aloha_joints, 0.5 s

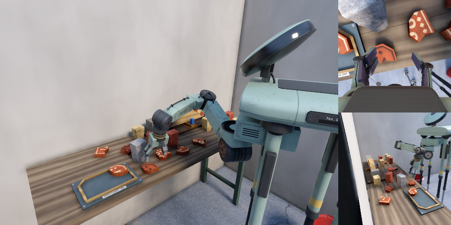R joints 56 107 -76 135 94 -96 118, 601 36 87, 27 -20 -94, -61 -79 -1, 86. Torso joints 591. Base. Camera 147 793 657, 42 -84 -36, -89 -45 1
[0.983, 1.871, -1.330, 2.364, 1.645, -1.676, 2.053, 0.72, 0.591, 0.000, 0.000, 0.000]

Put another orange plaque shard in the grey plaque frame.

[1.316, 1.746, -1.359, 2.350, 1.502, -1.607, 1.583, 0.72, 0.591, 0.000, 0.000, 0.000]
